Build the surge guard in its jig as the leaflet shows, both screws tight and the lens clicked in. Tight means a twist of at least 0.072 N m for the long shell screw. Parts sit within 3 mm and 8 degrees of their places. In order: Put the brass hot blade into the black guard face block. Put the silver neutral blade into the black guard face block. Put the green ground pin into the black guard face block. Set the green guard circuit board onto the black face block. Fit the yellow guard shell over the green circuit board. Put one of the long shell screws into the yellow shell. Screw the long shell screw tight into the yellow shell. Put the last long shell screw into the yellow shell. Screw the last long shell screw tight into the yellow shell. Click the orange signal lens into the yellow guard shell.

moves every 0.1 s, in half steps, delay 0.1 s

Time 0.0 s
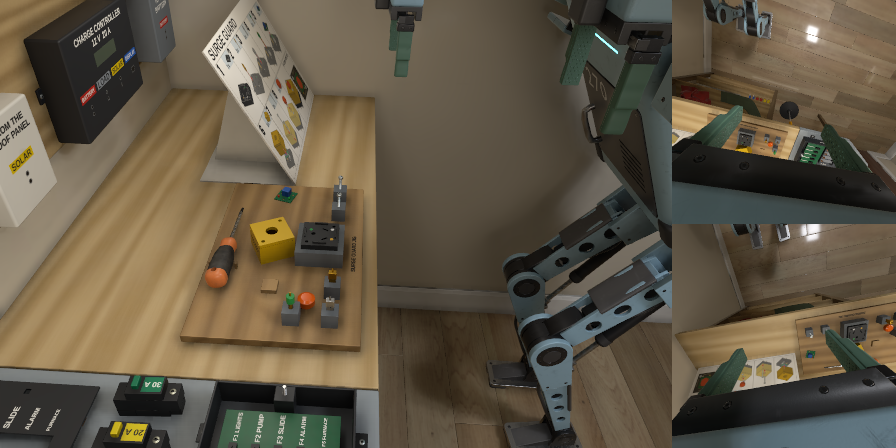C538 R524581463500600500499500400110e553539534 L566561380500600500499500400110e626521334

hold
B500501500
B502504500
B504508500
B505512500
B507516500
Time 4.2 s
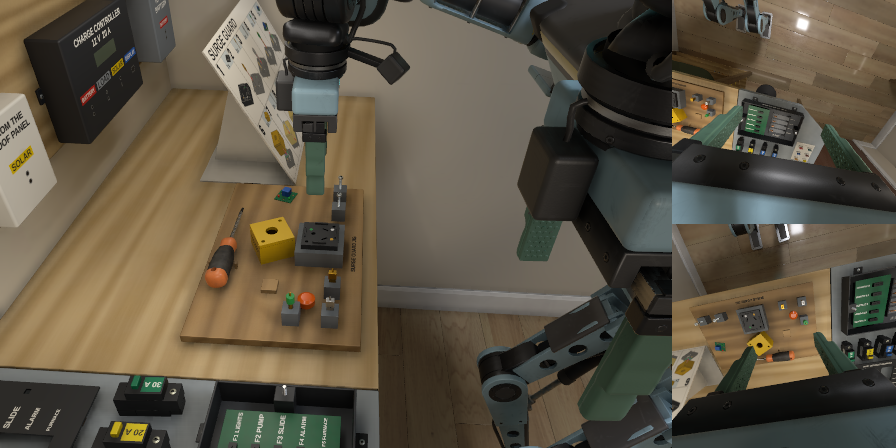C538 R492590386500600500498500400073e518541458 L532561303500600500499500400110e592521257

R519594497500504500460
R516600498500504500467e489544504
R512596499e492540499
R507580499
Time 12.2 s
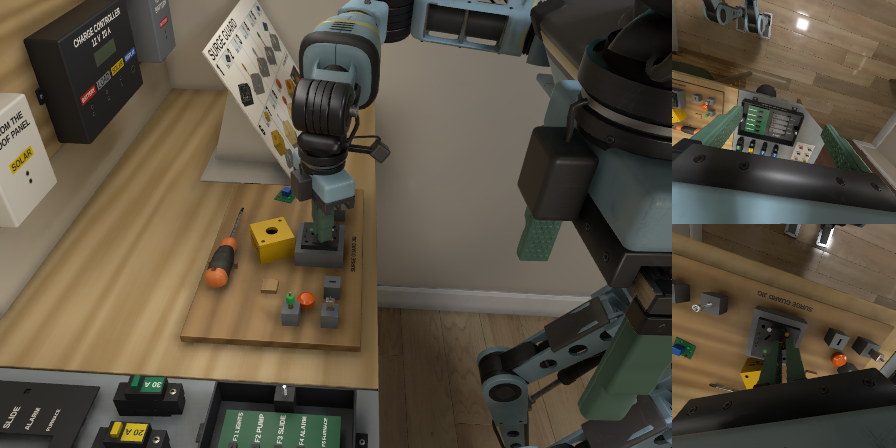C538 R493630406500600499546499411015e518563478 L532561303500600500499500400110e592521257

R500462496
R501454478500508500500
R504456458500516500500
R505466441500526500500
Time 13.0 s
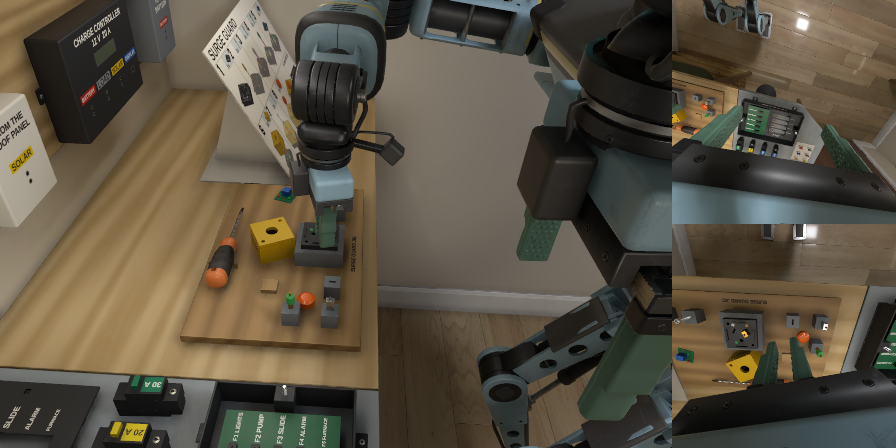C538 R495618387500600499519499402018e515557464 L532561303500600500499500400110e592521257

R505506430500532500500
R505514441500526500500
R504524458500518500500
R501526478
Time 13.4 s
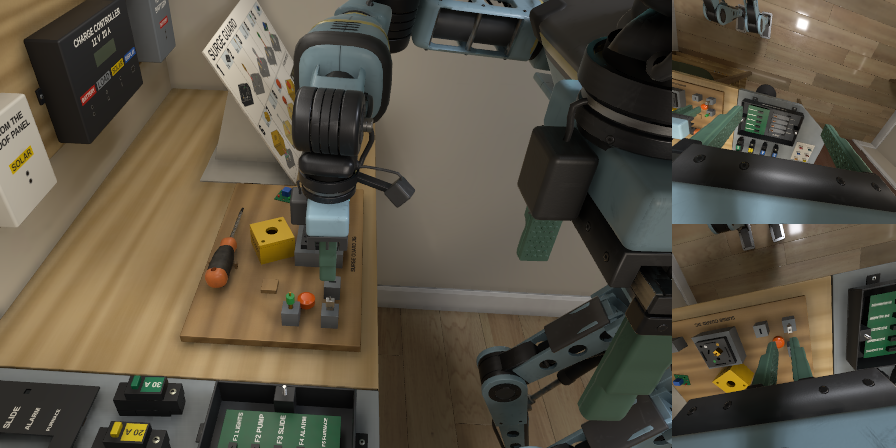C538 R496620373500600500497500400018e515557449 L532561303500600500499500400110e592521257

R499522493
R500514500
R499508502
hold
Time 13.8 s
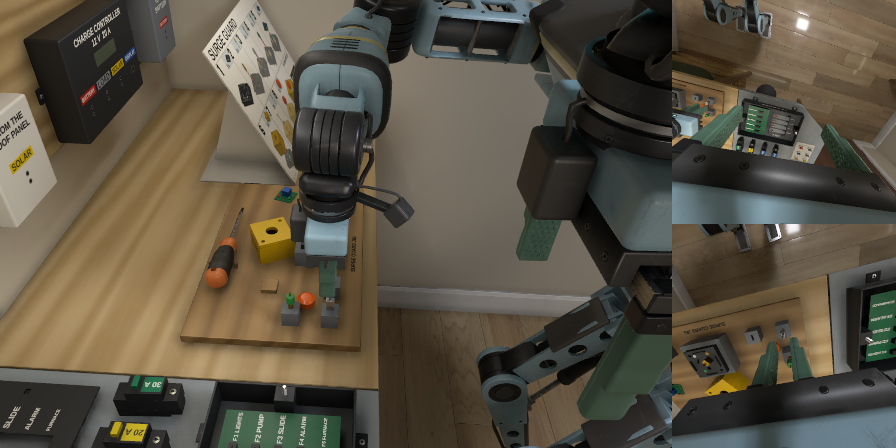C538 R496624372500600500495500400018e514560446 L532561303500600500499500400110e592522257

R500502500
hold
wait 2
R502516501499502502500
R504530500
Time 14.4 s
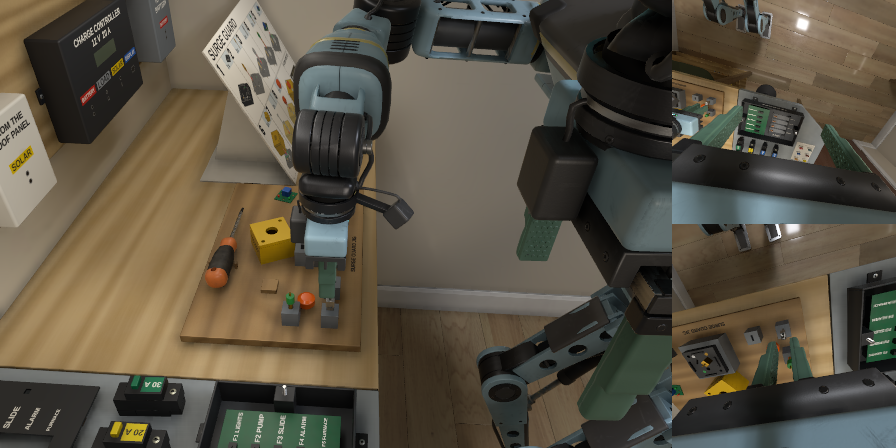C538 R496625372500600500495500400018e514560446 L532561303500600500499500400110e592522257

R502534501
R500526500
R500516500
hold
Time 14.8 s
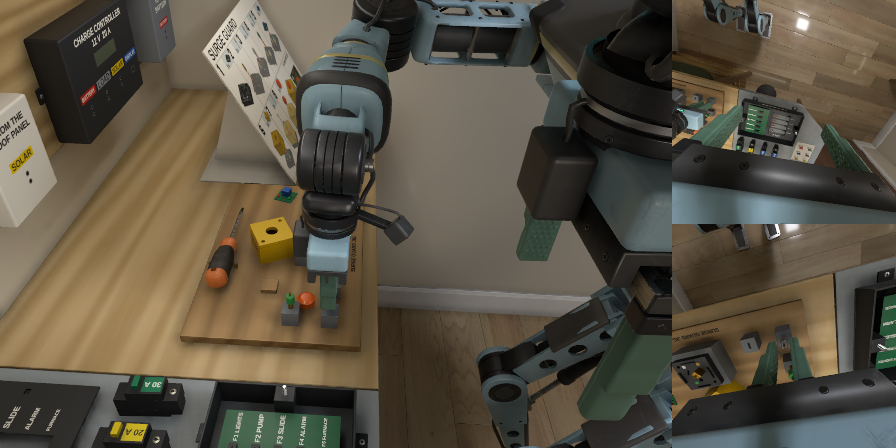C538 R496631372500600499494499400018e514564446 L532561303500600500499500400110e592522257

hold
hold
R500500500502500501482
hold
hold
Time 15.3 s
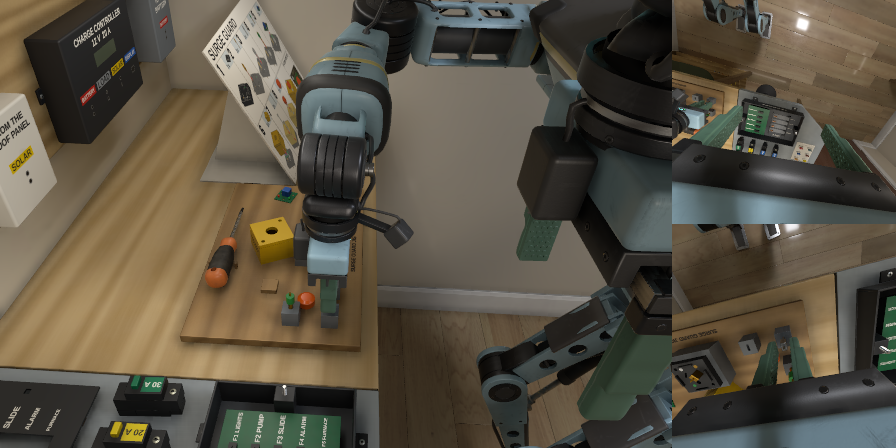C538 R496632372499600500494500400014e514564446 L532561303500600500499500400110e592522257

hold
R500492500
R500482500
R500470500
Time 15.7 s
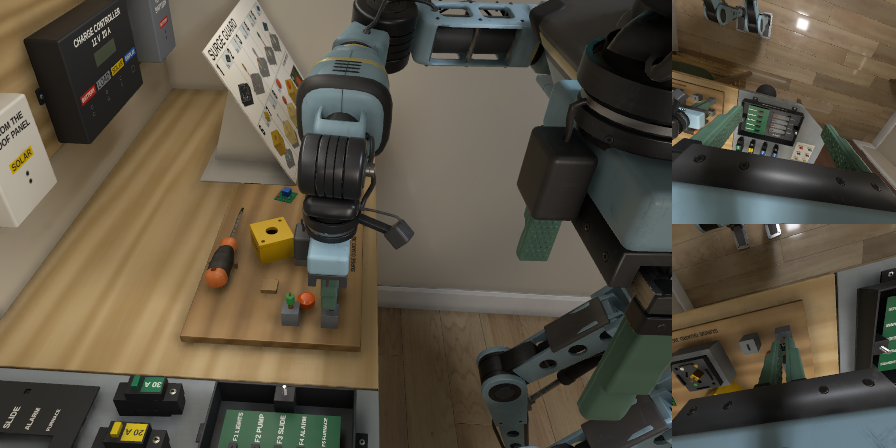C538 R496631372499600500494500400007e514564446 L532561303500600500499500400110e592522257

R500458500
R500450511500504500500
R498448530500510500500
R495452555500518500500e504462554
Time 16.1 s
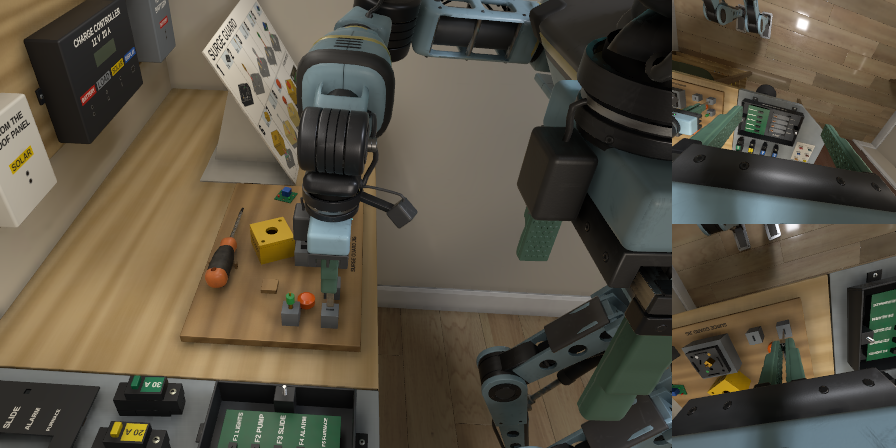C538 R496623372499600500493500400007e514559447 L532561303500600500499500400110e592522257

R495464579498528499500
R495476590500534500500
R496484592501536498500
R496494592501536498500
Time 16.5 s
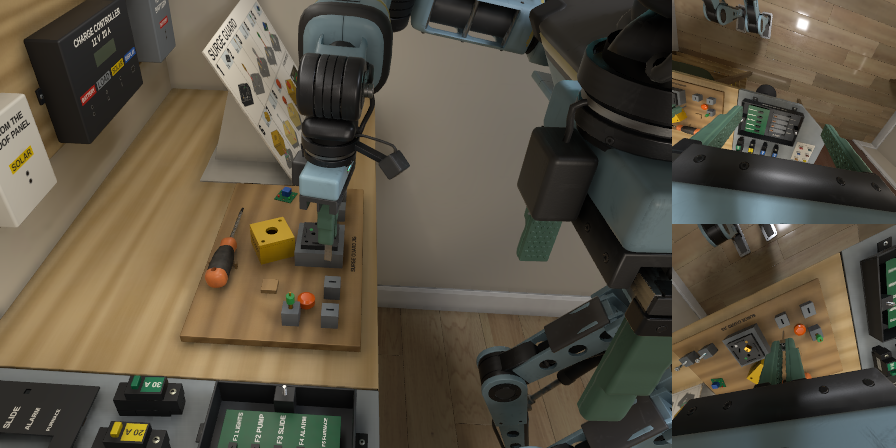C538 R495614388498600499474499403007e516553463 L532561303500600500499500400110e592522257

R495502594500536500500
R494512581500530500500
R497522560500520500500
R498526534503510499500
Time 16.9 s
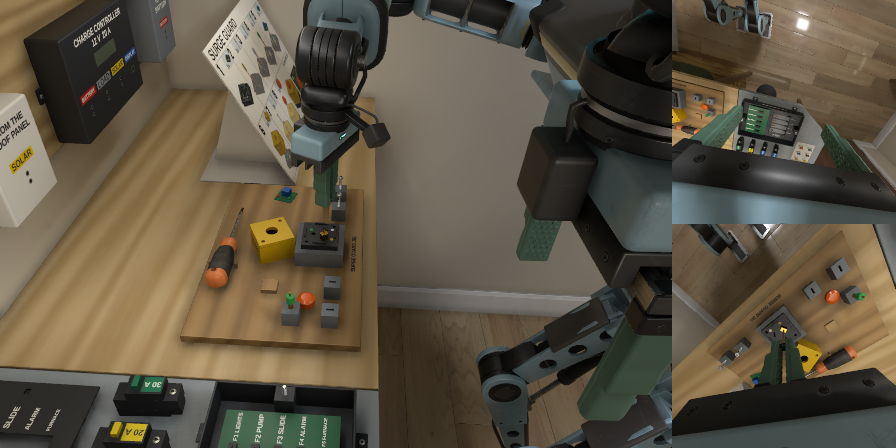C538 R494614408499600499450499414007e520553481 L532561303500600500499500400110e592522257

R498524514503504499500e503502508
R499518502
R500512500
R500508500
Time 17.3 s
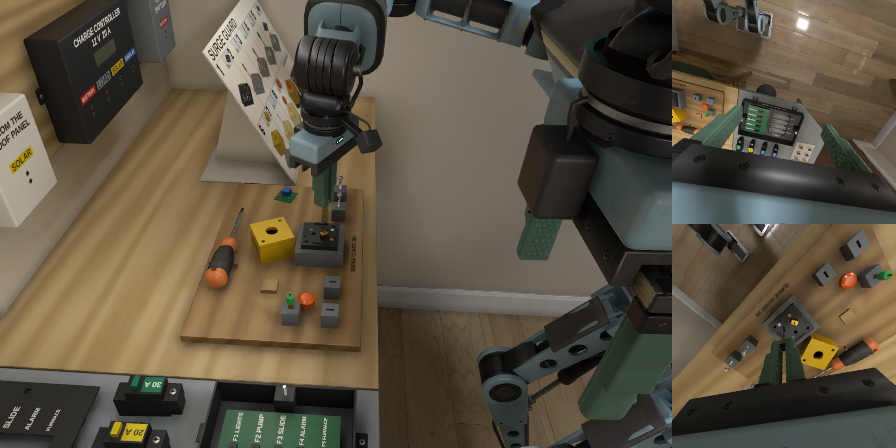C538 R494619413499600500446500416007e521554484 L532561303500600500499500400110e592521257

hold
R501500498
hold
hold
